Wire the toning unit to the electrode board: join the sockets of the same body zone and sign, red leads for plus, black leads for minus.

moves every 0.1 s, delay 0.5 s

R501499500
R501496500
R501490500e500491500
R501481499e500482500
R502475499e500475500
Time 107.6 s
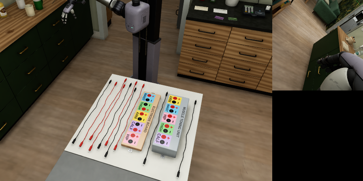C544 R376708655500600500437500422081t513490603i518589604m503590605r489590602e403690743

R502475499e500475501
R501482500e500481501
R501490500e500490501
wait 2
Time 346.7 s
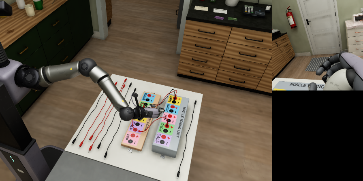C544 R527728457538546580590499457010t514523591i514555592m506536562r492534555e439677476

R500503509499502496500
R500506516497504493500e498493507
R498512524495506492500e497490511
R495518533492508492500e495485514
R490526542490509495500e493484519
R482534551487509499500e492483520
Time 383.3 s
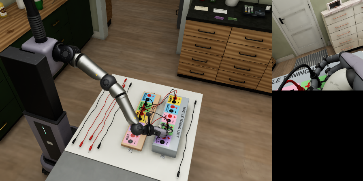C544 R545769456558538572574512434001t516529590i518548592m506538552r492536547e460715490

hold
hold
hold
R501499500498499498500
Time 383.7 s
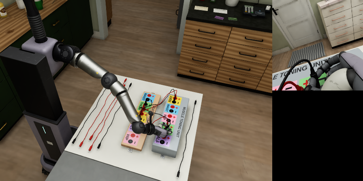C544 R544769455554543572572520434001t519529590i515547591m506538552r492536547e462712491

R502499498497499497500
R502500497496499496500t499511495i502490494
R502500497497499496500
R501500498498500497500
R500499500
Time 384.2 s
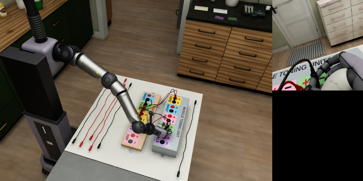C544 R544769455554544572572521434001t519529590i515547591m506538552r492536547e462712491

R499499501499500499500
hold
hold
hold
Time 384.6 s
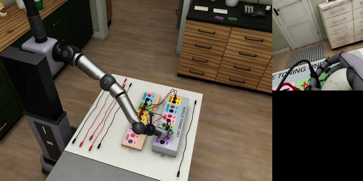C544 R545769454554545571573516434001t518529590i517548591m506538552r492536547e459715489

R498498503
R498497504
R498499505
R497501504
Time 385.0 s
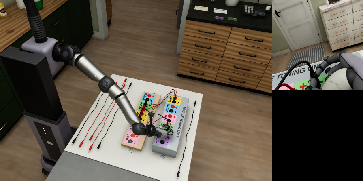C544 R545770454555544571574514434001t518529590i517548591m506538552r492536547e458717488

R497503503t499511494
R497504502
R496503501498500498500
R495503501496500496500t500513492i501487491
